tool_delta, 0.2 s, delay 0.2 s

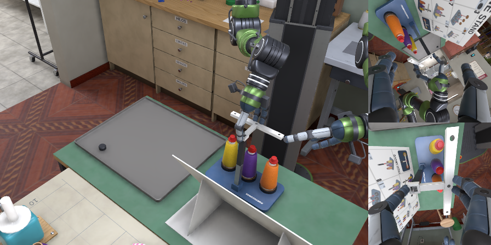R 193 709 838, 2 100 2, 64 -3 77, 84, tips 0 -49 145, 12 52 146, -12 52 146. L 311 647 715, -71 62 34, -69 -53 -49, 126, tips 0 75 145, 12 -74 147, -12 -74 147. Base. Camera 1787, 0 63 77, 100 0 0

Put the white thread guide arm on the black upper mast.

R500500491500500500511t500492500i500507500m500507500 L500500500 B500500500
